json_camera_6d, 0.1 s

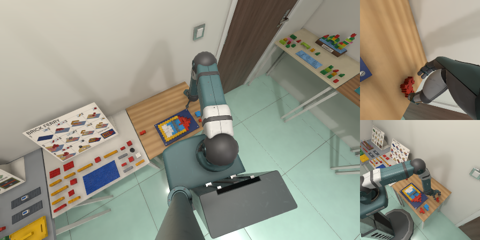R 90 -198 1131, 38 15 91, -61 -70 37, 55, tips 15 12 124, 21 82 125, 4 82 125. Base. Camera 994, 0 -42 -91
{"arm": {"position": [0.090, -0.198, 1.131], "rotation": [-0.693, 0.701, 0.168, -0.614, -0.696, 0.372], "gripper": 0.055, "thumb": [0.015, 0.012, 0.124], "index": [0.021, 0.082, 0.125], "middle": [0.004, 0.082, 0.125]}, "base": [0.000, 0.000, 0.000]}

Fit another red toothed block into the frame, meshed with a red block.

{"arm": {"position": [0.089, -0.196, 1.135], "rotation": [-0.693, 0.702, 0.167, -0.615, -0.695, 0.372], "gripper": 0.055, "thumb": [0.015, 0.011, 0.124], "index": [0.021, 0.082, 0.125], "middle": [0.004, 0.082, 0.125]}, "base": [0.000, 0.000, 0.000]}
